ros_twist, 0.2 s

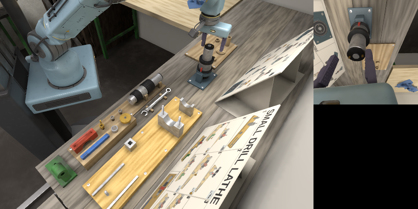R 619 -163 180, 1 0 -100, -68 73 -1, 60. Base. Camera 254 -739 636, 17 60 -78, 95 -30 -2

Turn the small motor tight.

twist: {linear: {x: -0.016, y: -0.008, z: 0.071}, angular: {x: 0.00, y: 0.00, z: 0.69}}
gripper: {position: 0.060}
cmd_vel: {linear: {x: 0.000, y: 0.000}, angular: {z: 0.00}}
